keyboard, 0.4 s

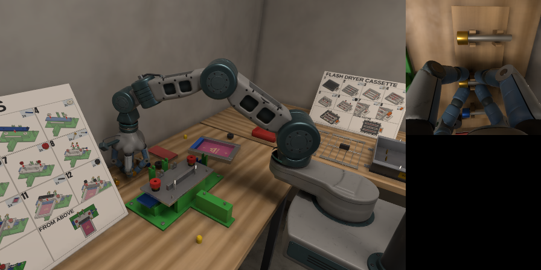R -230 518 752, -6 100 4, -17 -5 99, 21, tips 0 -23 156, 16 0 157, 0 17 157, -22 0 157. Base. Camera 551, 2 44 90, 100 -5 0

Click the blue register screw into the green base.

> z15 thumb 0 -12 2 index 20 0 4 middle 0 16 3 ring -15 0 3
